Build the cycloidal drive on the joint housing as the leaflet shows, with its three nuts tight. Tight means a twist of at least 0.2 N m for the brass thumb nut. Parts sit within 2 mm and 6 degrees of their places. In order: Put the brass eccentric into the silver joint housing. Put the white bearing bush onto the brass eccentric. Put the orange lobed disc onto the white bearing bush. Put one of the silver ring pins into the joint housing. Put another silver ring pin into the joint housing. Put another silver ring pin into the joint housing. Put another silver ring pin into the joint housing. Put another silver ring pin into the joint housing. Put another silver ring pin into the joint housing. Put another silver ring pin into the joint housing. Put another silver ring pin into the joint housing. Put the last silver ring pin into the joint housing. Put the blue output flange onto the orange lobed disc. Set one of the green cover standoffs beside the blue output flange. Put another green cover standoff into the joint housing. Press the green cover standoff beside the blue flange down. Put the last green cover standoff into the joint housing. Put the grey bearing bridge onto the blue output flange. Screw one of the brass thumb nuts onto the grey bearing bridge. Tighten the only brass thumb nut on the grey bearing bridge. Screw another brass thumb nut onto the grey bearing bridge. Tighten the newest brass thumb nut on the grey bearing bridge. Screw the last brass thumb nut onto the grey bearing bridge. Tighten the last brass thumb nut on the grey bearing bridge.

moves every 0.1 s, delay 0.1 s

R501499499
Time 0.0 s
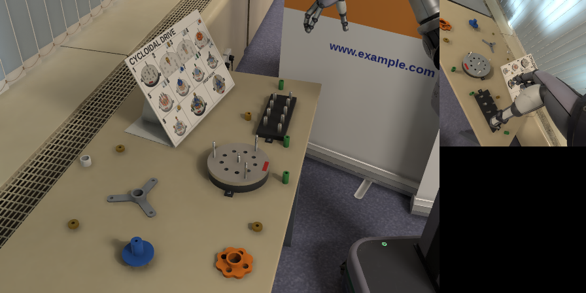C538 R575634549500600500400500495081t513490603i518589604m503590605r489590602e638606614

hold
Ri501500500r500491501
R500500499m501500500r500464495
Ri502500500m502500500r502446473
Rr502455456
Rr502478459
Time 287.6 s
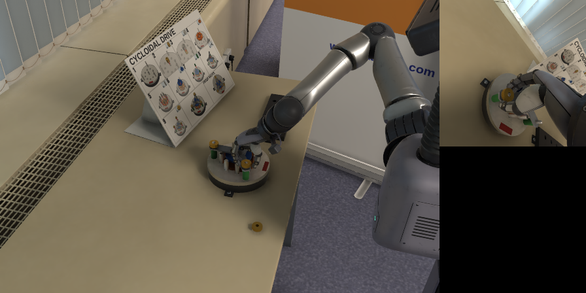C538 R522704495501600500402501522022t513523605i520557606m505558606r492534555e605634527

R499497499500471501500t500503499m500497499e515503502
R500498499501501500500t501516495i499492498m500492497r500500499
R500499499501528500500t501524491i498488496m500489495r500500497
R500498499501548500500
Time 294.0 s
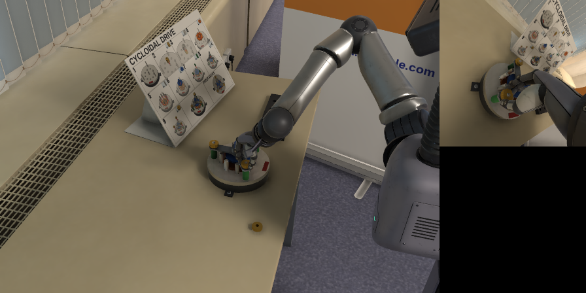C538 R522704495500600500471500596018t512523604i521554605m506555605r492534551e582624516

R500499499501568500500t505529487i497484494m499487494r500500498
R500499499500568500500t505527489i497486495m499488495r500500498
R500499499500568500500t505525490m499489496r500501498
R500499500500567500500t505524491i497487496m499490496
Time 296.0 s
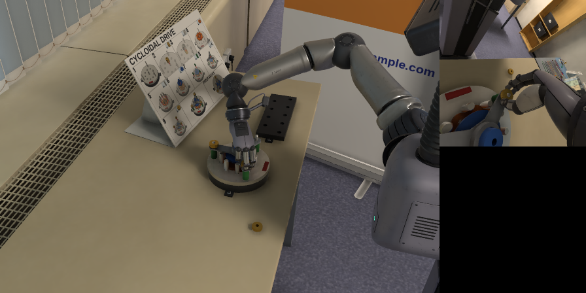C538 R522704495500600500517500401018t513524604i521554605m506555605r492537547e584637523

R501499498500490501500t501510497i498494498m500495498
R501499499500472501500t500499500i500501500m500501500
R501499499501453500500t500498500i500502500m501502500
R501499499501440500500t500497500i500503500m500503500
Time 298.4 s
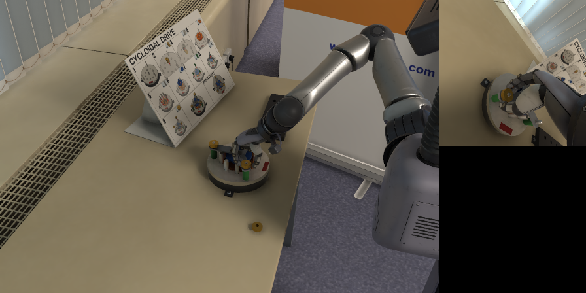C538 R522704495501600500402501522022t513522604i521557606m505557606r492534556e606636528

R499500499500471501500t500502499i499496499m500497499e514504502
R500500499500501500500t500514496i499489498m500491497r500500499
R500500499500528500500t501523492i499486496m499488495r500500497
R500500499500548500500
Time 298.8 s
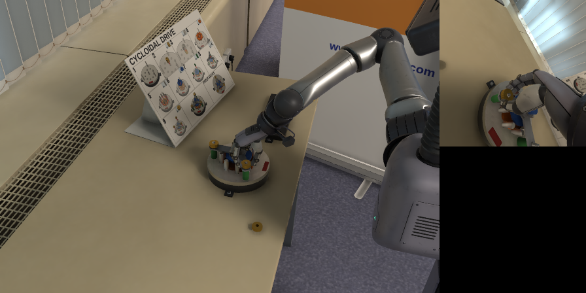C538 R522704495501600500401501512019t512523604i520555605m505556605r492534554e607635528

R500499499501560500500t503524491i498487496m499487495
R499499499501565501500t504527489i497485495m500486494r500500498
R499499499501567501500t504530487i497484494m500485494r500500498e441479472
R500499500501567501500r500500498
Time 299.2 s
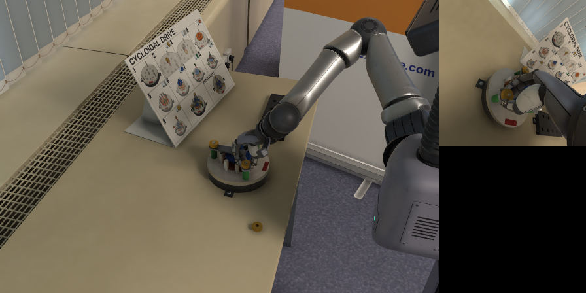C538 R522704495501600500437501578018t512524604i521554605m505554605r492534551e589626520

R500499500500567500500r500500498
R500499499501567500500t505530487m500487494r500500498
R500499499501568500500t504529487i497487495r500501498
R501499499501568500500t504527489m500489495
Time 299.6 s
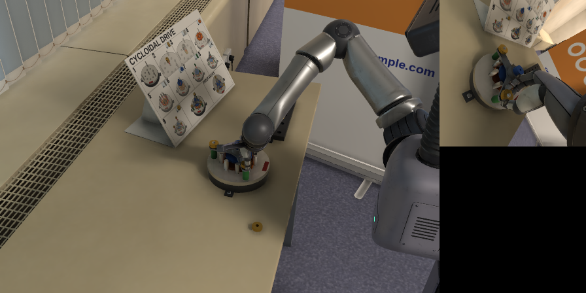C538 R522704495501600500526500597018t511524604i521554605m505554605r492535548e572625510

R501499499500567500500t504526489i497488496r500501499
R501499499500567500500t504525490r500501499
R501499499500567500500
R501499499500567500500
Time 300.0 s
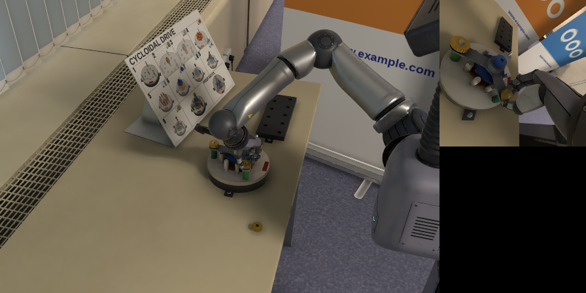C538 R522704495501600499584500555018t512524604i521554605m504554605r492536547e564629506

R501499499500567500500
R501499499500567500500
R501499499501567500500e514514520
R501499499501567500500
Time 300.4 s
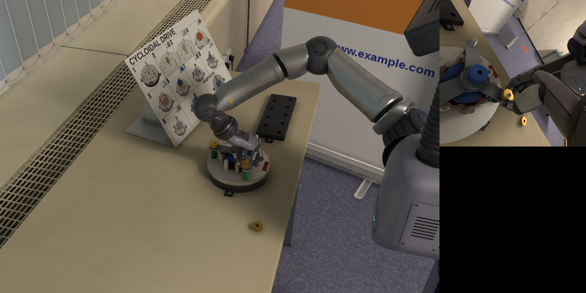C538 R522704495500600499597500475018t512524604i521554605m504554605r492536547e566634510

R501499499500567500500
R501499499500567500500
R501499499500567500500e544503528
R501499499500557500500
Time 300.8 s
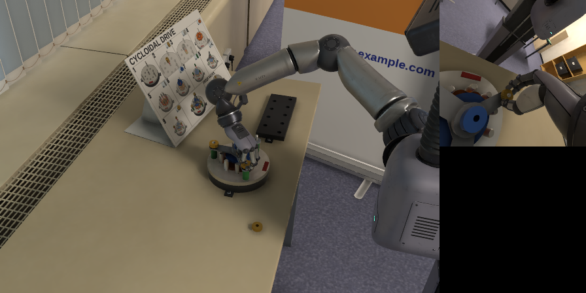C538 R522704495500600500546500411018t512524604i521554605m504554605r492536547e577636519

R501499498499535500500
hold
R500499498
hold
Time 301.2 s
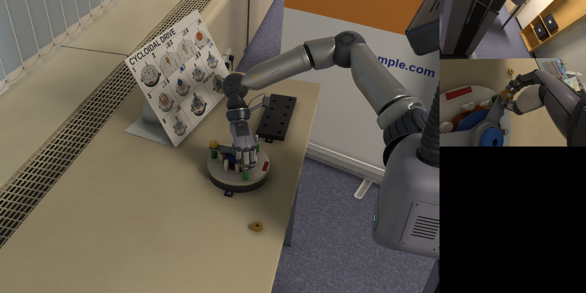C538 R522704495500600499517499401018t511524604i521554605m504554605r492536547e584636523

hold
R500499498501497500500t503514496i498493498m500494498
R500499498501491500500t500501500i500499500m500499500
R501499499500472500500t500499500i500501500m500501500
